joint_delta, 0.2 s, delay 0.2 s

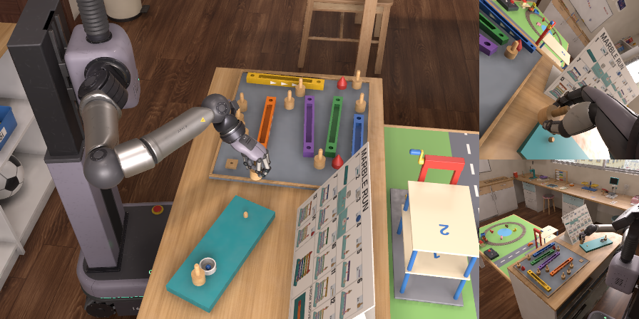R joints 118 86 68 125 -119 -80 70, 452 -313 944, 0 0 -100, 88 -48 0, 25, tips 14 20 106, 18 59 106, 4 56 106, -9 34 56. Torso joints 713. Base. Camera 422 -1283 1961, -1 70 -71, 100 -3 -3

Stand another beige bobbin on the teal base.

R508656495475513583276485t501517496i500490498m500493498 B500500500
